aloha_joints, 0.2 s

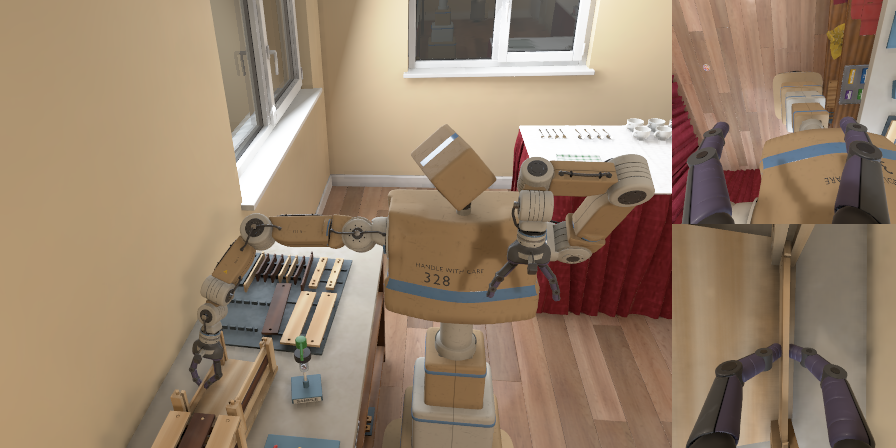R joints 37 95 -78 74 -32 7 173, 246 -737 45, 27 -19 -94, -11 -98 16, 1, tips 0 -9 144, 0 8 145. L joints 152 17 -94 108 -84 60 -87, 251 132 438, 0 0 -100, 0 -100 0, 126, tips 0 75 146, 0 -74 147. Torso joints 533. Base. Camera 1357 -80 1271, -85 -17 -50, -16 98 -6
[2.647, 0.291, -1.638, 1.886, -1.462, 1.040, -1.520, 1.00, 0.000, 0.075, 0.146, 0.000, -0.074, 0.147, 0.654, 1.660, -1.360, 1.299, -0.562, 0.126, 3.022, 0.00, 0.000, -0.009, 0.144, 0.000, 0.008, 0.145, 0.533, 0.000, 0.000, 0.000]

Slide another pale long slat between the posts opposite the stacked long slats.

[2.647, 0.290, -1.638, 1.886, -1.463, 1.041, -1.520, 1.00, 0.000, 0.075, 0.146, 0.000, -0.074, 0.147, 0.657, 1.660, -1.356, 1.300, -0.570, 0.125, 3.020, 0.01, 0.000, -0.011, 0.144, 0.000, 0.010, 0.145, 0.533, 0.000, 0.000, 0.000]
